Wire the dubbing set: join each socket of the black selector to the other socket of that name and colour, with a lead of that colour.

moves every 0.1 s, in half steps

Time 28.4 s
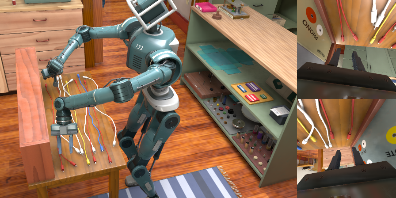C536 R368757653458571556420500440036e418700689 L428757497511583445599498516036e487677510

L499516486497494502500e502526496
Le503510498
R500500500
hold
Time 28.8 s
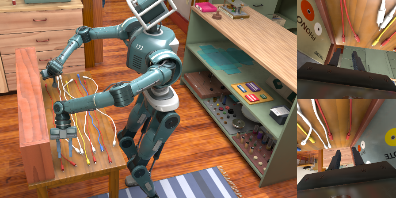C536 R367757652458571557420500440036e418701689 L427759495511582444598499519036e487680509

R499502498 L500500500500502500494
R497508500500502500500 L497508500500506500500
R496518501 L493518497500510500500
R493532500 L489532495500516500500
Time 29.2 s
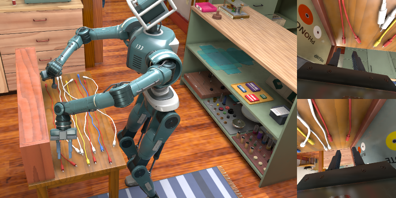C536 R366760652458571557419500441036e418701688 L427761495508582443599499514036e487681509

R489542498 L485542493500520500500
R488544501e502516482 L487546492501516502500
R490540503498502501500 L489542491501508502500
R491532504 L494532492500504500500
